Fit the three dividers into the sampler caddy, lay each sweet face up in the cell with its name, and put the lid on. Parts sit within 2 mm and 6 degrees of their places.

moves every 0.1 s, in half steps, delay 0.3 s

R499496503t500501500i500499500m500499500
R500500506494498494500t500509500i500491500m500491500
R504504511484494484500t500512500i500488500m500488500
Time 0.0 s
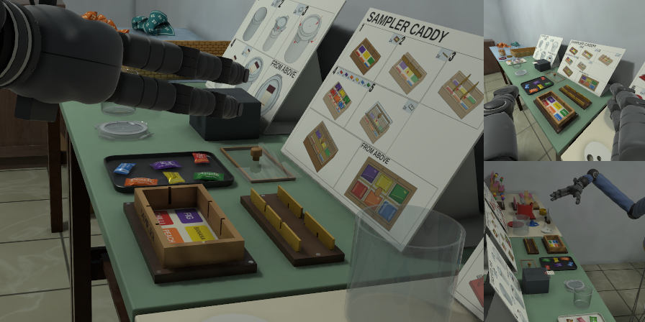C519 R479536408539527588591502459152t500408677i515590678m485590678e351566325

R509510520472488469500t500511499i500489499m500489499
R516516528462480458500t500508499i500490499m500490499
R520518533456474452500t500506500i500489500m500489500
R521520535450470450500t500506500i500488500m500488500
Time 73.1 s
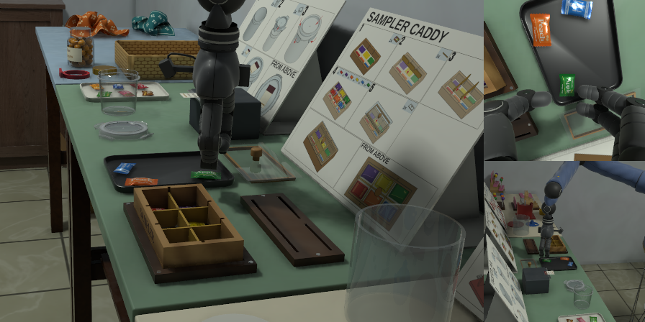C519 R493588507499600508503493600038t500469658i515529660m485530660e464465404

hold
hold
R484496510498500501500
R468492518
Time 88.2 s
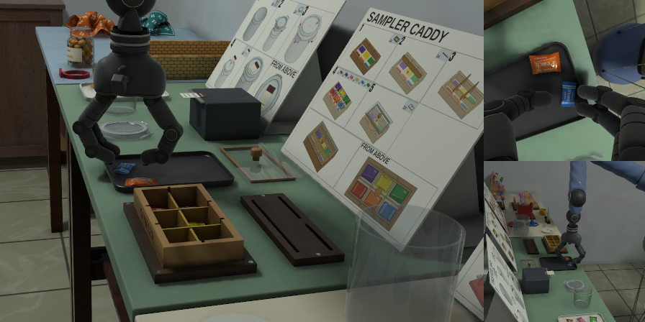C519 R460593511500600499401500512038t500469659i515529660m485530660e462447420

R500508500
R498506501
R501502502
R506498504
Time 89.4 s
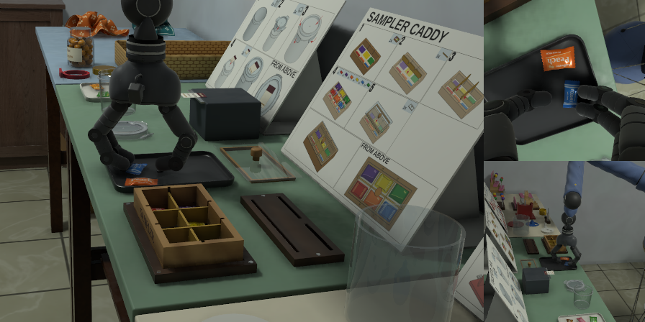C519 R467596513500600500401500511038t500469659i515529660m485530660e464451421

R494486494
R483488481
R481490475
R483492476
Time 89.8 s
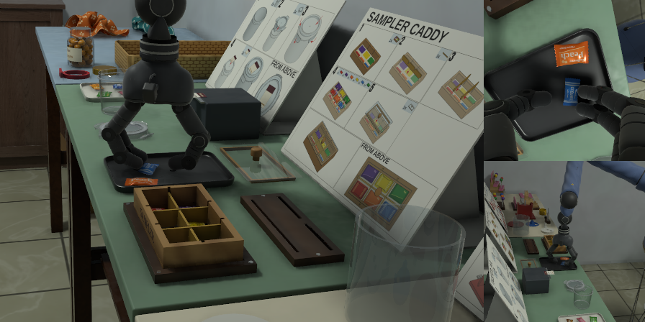C519 R471596514500600500401500511038t500469659i515529660m485530660e464450422

R488494483
hold
hold
hold
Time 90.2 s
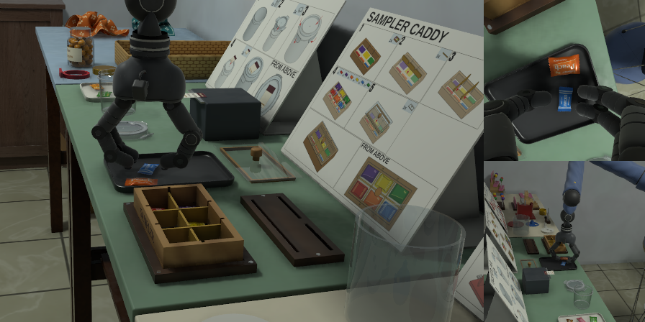C519 R468594509500600501401500511038t500469659i515529660m485530660e462449417

R497506499t500505500i500495500m500495500
R498514494
R499514496i500495500m500495500
R500508500t500503499i500495500m500495500
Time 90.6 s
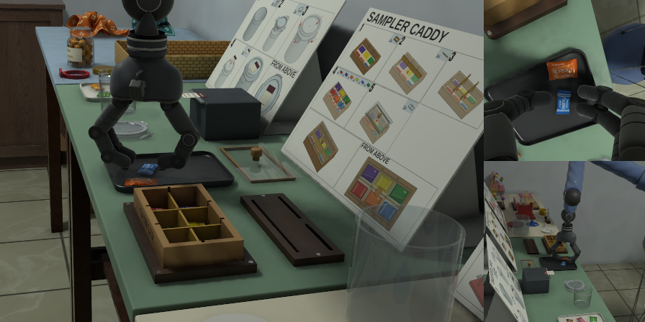C519 R467594508500600501401500511038t500469659i515529660m485530660e462448416

Ri500495500m500495500
Rt500503500i500495500m500495500
Rt500503500i500495500m500495500
Rt500504500i500495500m500495500
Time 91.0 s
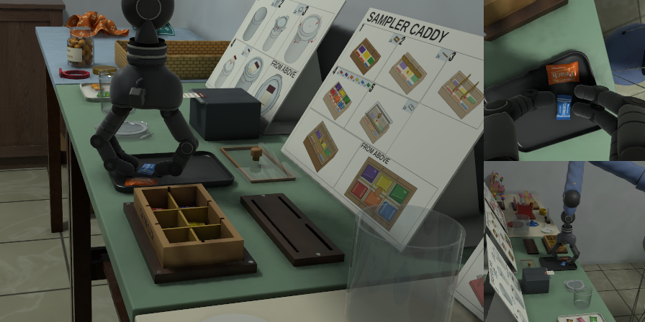C519 R467597507500600501401500511027t500474659i515524660m485524660e462451416

R498498501t500504500i500495500m500495500
Rt500504500i500495500m500495500
Rt500499500i500495500m500501500
Ri500495500
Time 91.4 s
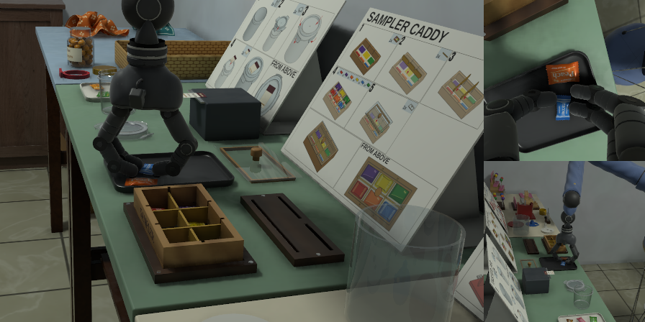C519 R467597507500600500401500511019t500477659i515518660m485518660e462451416

Ri500495500
Ri500495500
Rt500503499i500500499m500498499
Rt500505500i500498500m500497500
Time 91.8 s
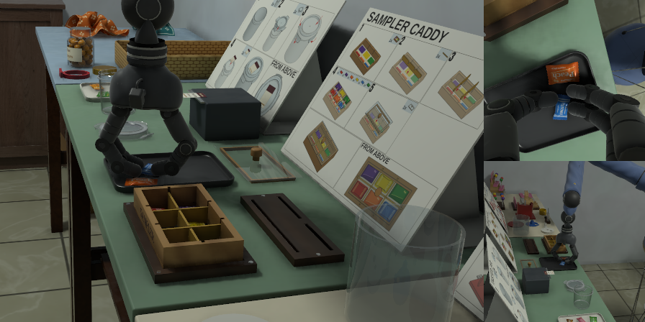C519 R467597507500600501401500511013t500478659i515511660m485517660e462451416

Rt500507500m500495500
Rt500501500i500500501m500499500
Rt500502498i500500499m500498498
Rt500503497i500499498m500497497
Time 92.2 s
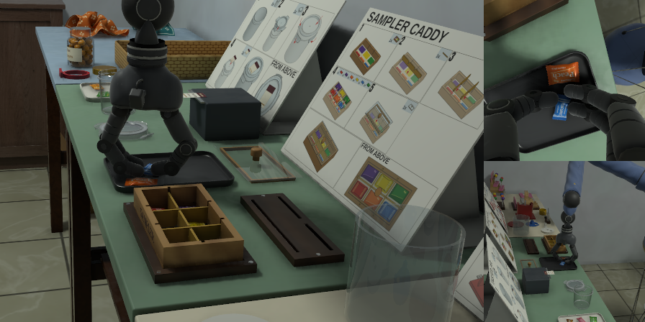C519 R467597507500600500401500511010t500480658i515508659m485517660e462451416

Rm500497498
R498496501t500505498i500498499m500495498
R496492501i500498500
R497484503e495486504
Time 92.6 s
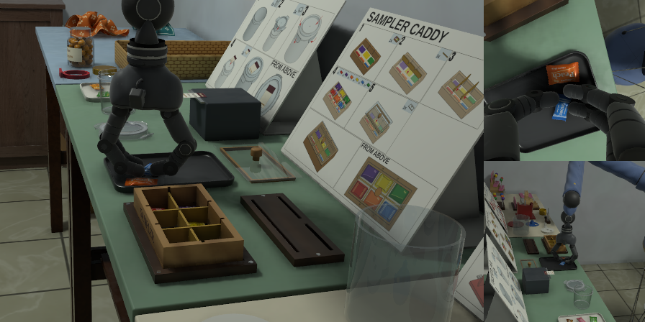C519 R467597507500600501401500511009t500481659i515507659m485517660e462451416

R500478500e493484498
R504470486500504500500
R508464468503510501500e479480452
R513462453511530507500e467482412
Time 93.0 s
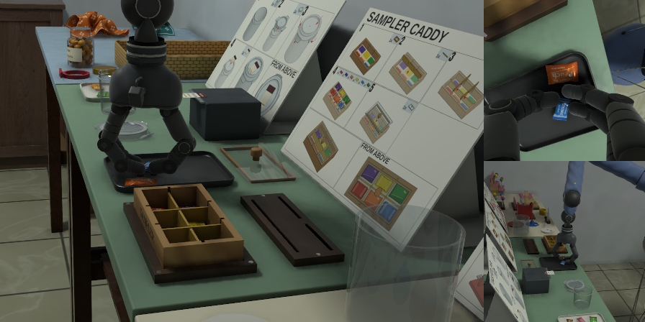C519 R467595507500600501401500511007t500482659i515505658m485518660e462449416

R515464442519550512500e457506371
R518470436523562517500e451534350
R517476439525568523500e448552351
R517480441524572527500
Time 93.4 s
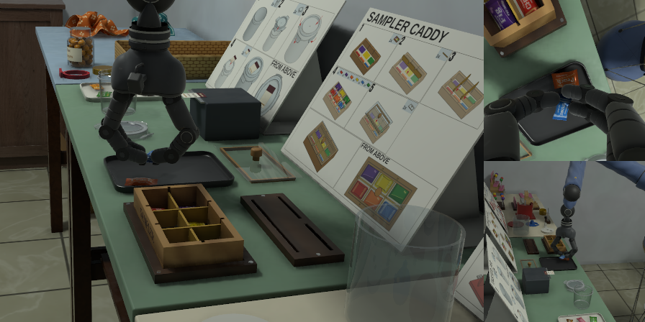C519 R469589501498600504402498522007t500482659i515505658m485518660e457444406

R519480438523578534500
R519478434523580541500e427574365
R520478429521580548500e423572377
R522478429521580554500e421574390
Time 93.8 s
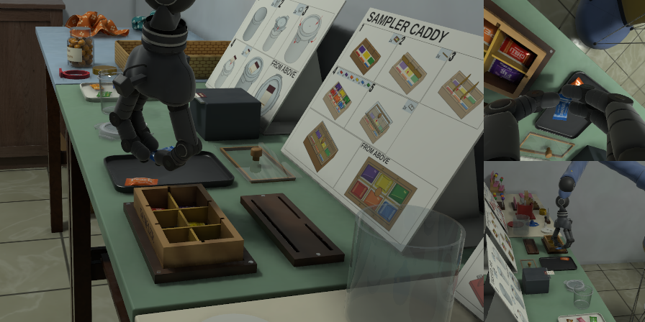C519 R473583488490596524426476563007t500482659i515505658m485518660e446453374

R522478429519578561500
R521478427517572566500
R522478429514568571500
R522480429512564576500e451566451
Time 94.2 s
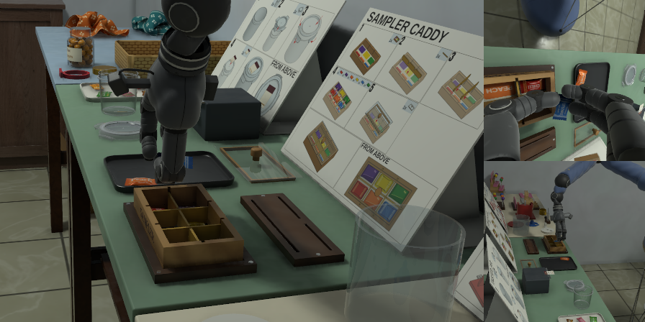C519 R477579475481587545478451584007t500482659i515505658m485518660e430468348

R520482431511558579500e461556461
R519484434510550577500
R518496436507538563500
R516512443505524549500
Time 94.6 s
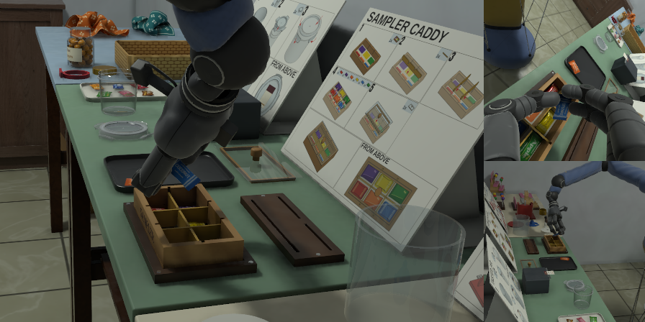C519 R482574458472566570556453568007t500482659i515505658m485518660e417483334

R511520460504512528500
R507520476
R501512491
hold
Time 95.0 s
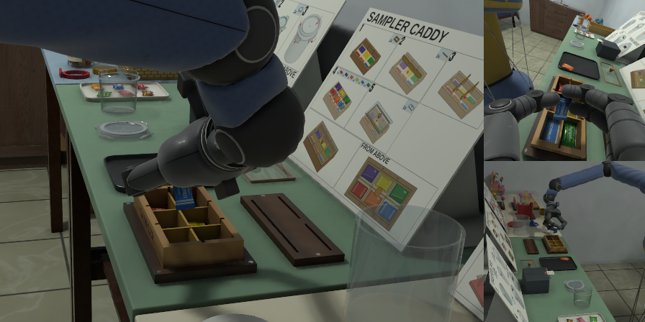C519 R486573444467547582589485544007t500482659i515505658m485518660e411492329

hold
hold
R496506499493506498500
R496516499489510498500
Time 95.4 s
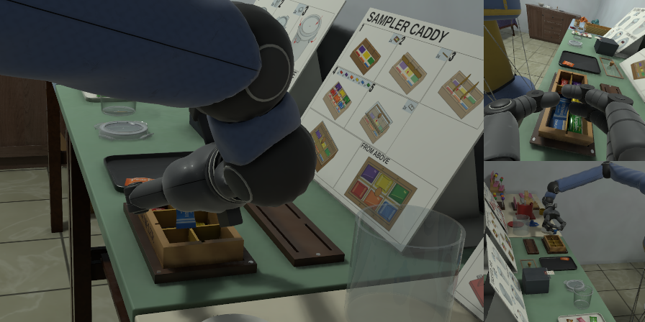C519 R487576440467545583590489542007t500482659i515505658m485518660e411494329

R495524498490510495500
R496526499492508496500
R499526496495504498500e499504498
R499524498497502499500e505500502
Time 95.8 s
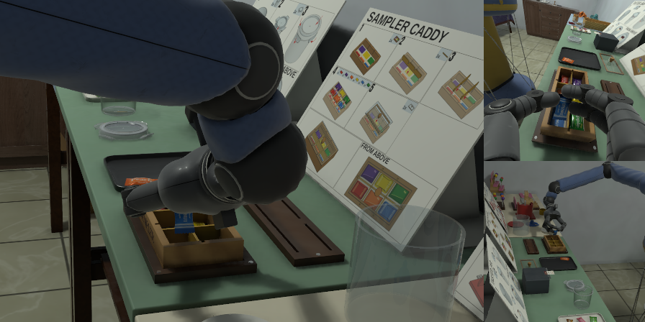C519 R487579440470549582591490539007t500482659i515505658m485518660e409494328

R500518500e506504504
R499512498
hold
Rt500503498
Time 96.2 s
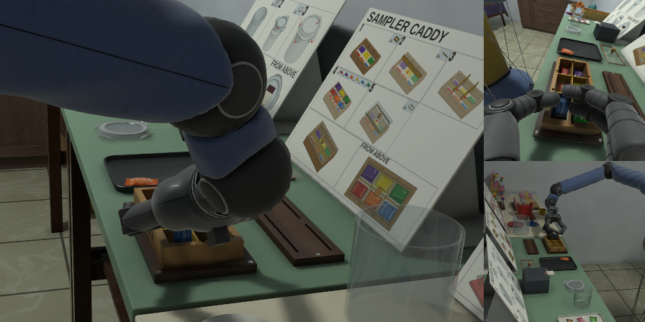C519 R487585439474552581592489537007t500482659i515505658m485518660e408495327

hold
hold
R499498503
Rt500502499m500495498
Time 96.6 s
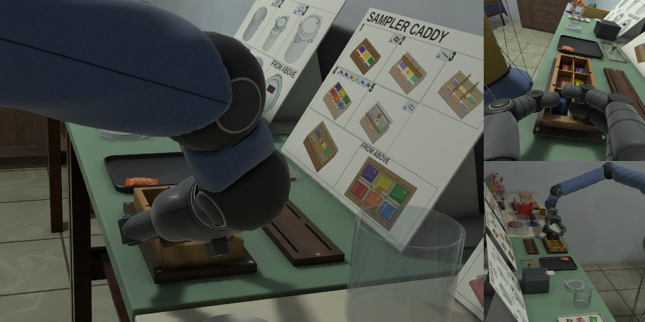C519 R487587438474552581592489536007t500482659i515505658m485518660e408496327

Rt500501500m500498499
R497498503t500499500i500501500m500501500
Rt500498500i500503500m500503500
Rt500496500i500504500m500504500
R498494501t500492500i500516501m500509500
R498490501t500488501i500520501m500512500
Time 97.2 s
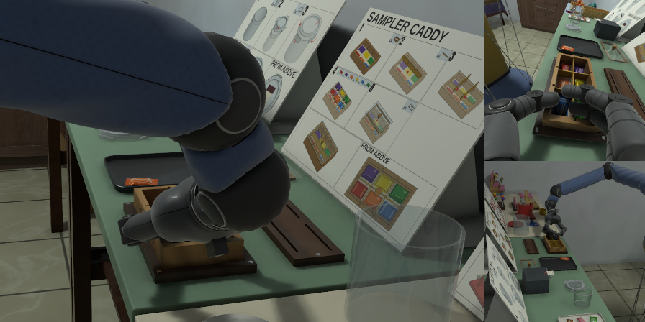C519 R487587439474552581592489536008t500481659i515505658m485518660e408496327

R499484503t500492501i500517501m500508500
R498480505497498499500i500511501
R491482522491492486500t500499500
R484488544486486473500t500500499
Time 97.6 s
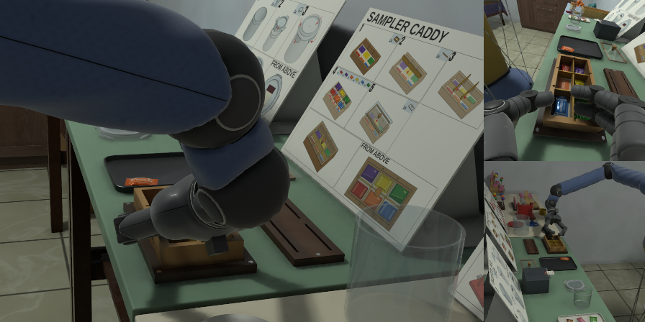C519 R487586439474552581593489536032t500471659i515522659m485528661e408496327

R477490567478476461500
R472490582470466451500e544442533
R468488596464458447500e563428552
R465488599462452447500e577434568
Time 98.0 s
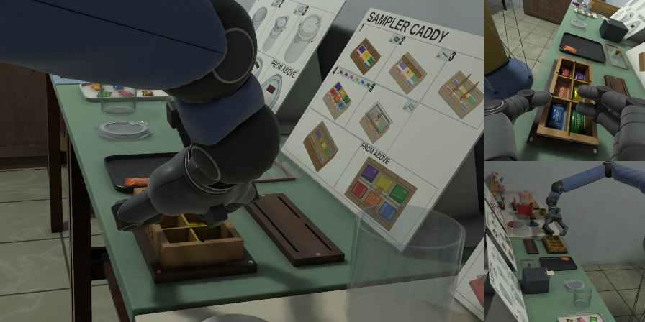C519 R485584444476561575587480544038t500469659i515529660m485530661e409493327

R466490595463450454500e586440582
R470492589463452460500
R472492582463454468500e594456605
R473492575468458475500e589474609
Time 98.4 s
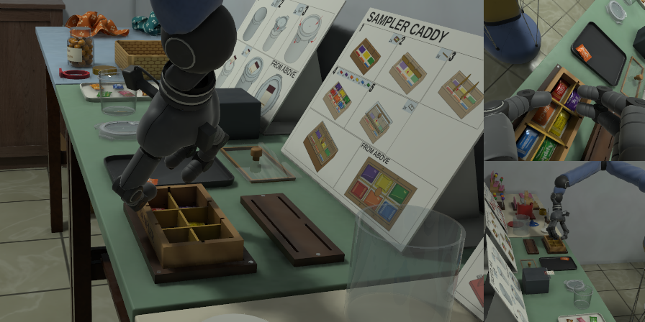C519 R479583464484585550557467575038t500469659i515529660m485530661e421479338

R474496571469460479500
R476502570470462481500
R475512573469464485500
R475524568475468490500
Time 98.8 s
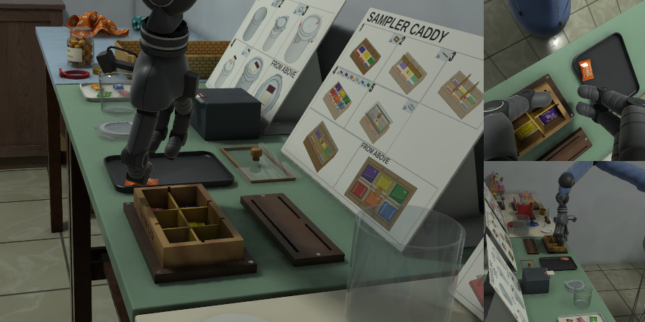C519 R474582480492597523522479595038t500469659i515529660m485530661e440469359

R481534555483478493500e547494604
R485540537490490497500
R489534523
R493524515
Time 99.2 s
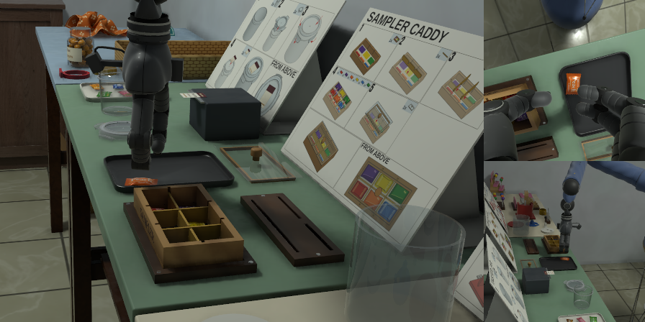C519 R469586494499600503495497600038t500469659i515529660m485530661e457462388

R496512508
R498502505
hold
hold
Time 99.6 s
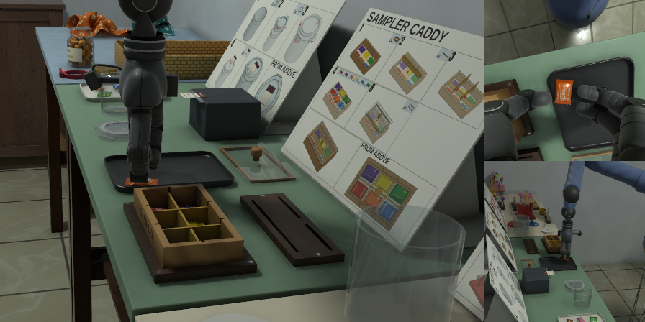C519 R467593498499600500493500600038t500469659i515529660m485530661e462464399

R499502503
R497508503499502498500
R497508503
R497504503500502500500
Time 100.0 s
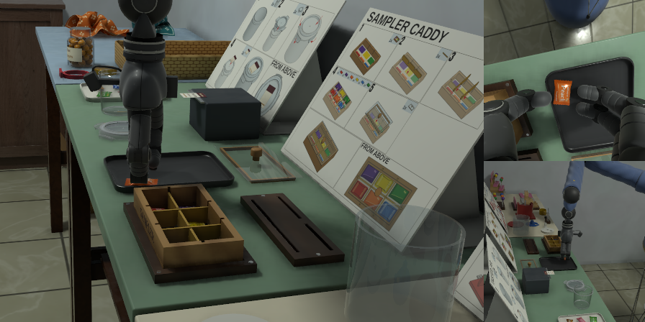C519 R467593498499600500493500600038t500469659i515529660m485530661e462465399

R498500507
R498498513
R497500522
R495502529
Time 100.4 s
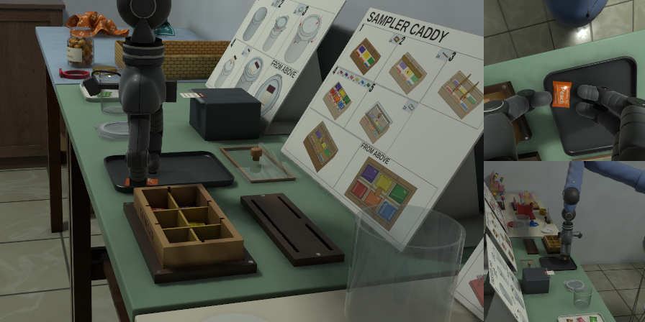C519 R467595499500600500494500600038t500469659i515529660m485530661e462466400

R496502531e509502526
R496504531
R496502531
R497500529
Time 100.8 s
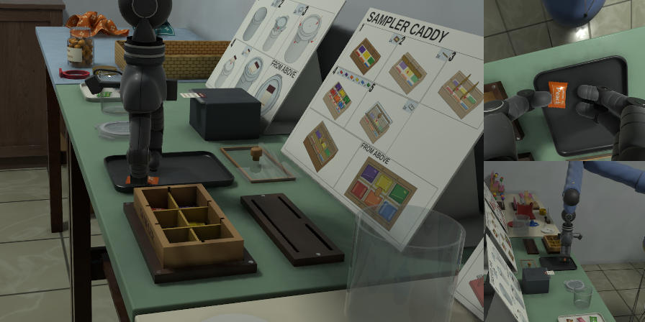C519 R467595503500600500495500600038t500469659i515529660m485530661e464467404

R498494518
R498488505
R487486494
R475490490
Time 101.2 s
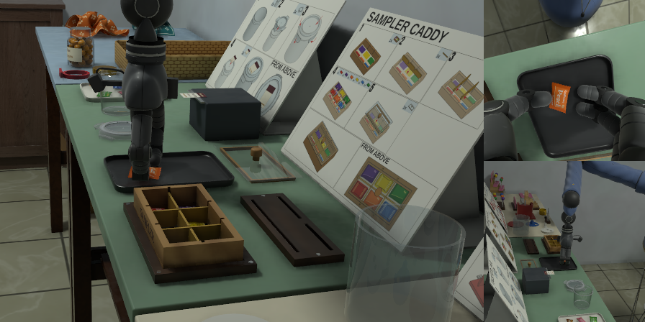C519 R466596509500600500494500600038t500469659i515529660m485530661e466467410

R473492488
R478492493
R486496496
R494498500
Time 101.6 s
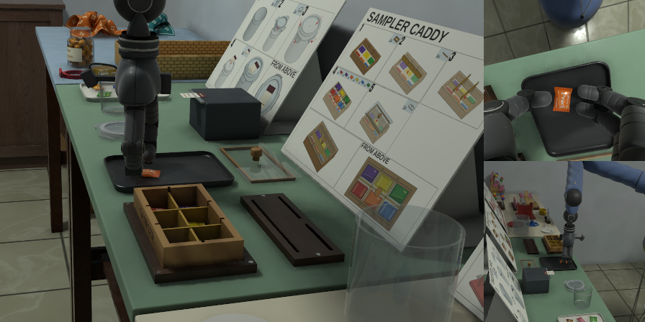C519 R463594508500600500494500600038t500469659i515529660m485530661e465466409

hold
hold
R499506504500504500500t500506500i500495500m500494499
R499514504500506500500e503510503
R499514504500504500500i500495500
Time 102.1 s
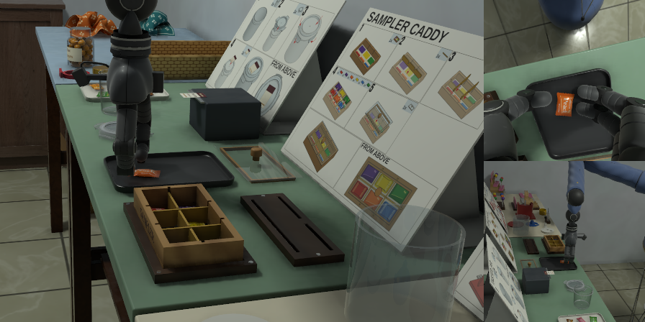C519 R461594507500600500494500600038t500469659i515529660m485530661e465466407

R499508503t500502500i500495500m500495500
Rt500502500i500495500m500495500
Rt500502500i500495500m500495500
Rt500503500i500495500m500495500
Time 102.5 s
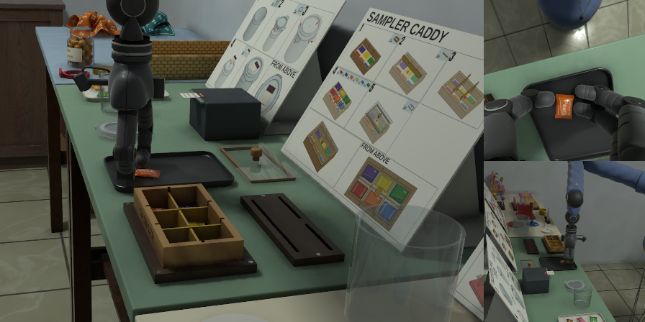C519 R462596507500600500497500600028t500474659i515525660m485525660e465467408

Rt500504500i500495500m500501500
Rt500499500i500495500m500501500
Ri500495500
Ri500495500
